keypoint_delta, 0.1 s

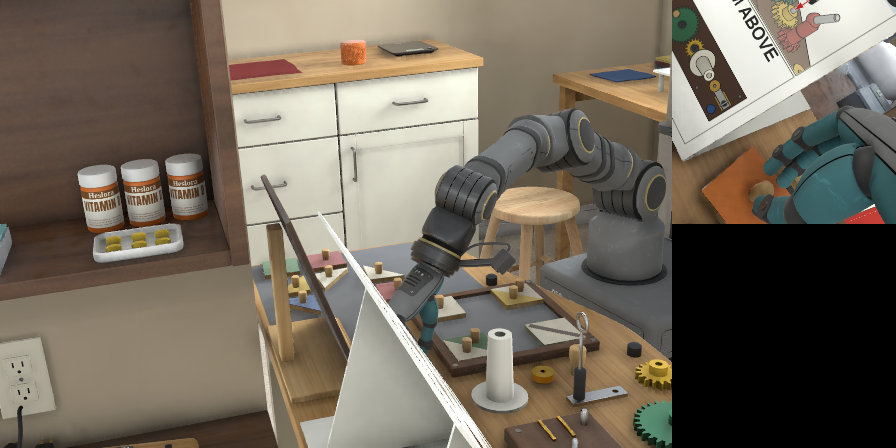R 61 533 913, 0 100 0, -82 0 -57, 16, tips 13 25 104, 20 53 106, 5 53 106. Base. Camera 568, -2 35 93, 100 7 0

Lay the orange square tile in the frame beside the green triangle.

R501510500492500496507500505t500504500i500493499m500494499
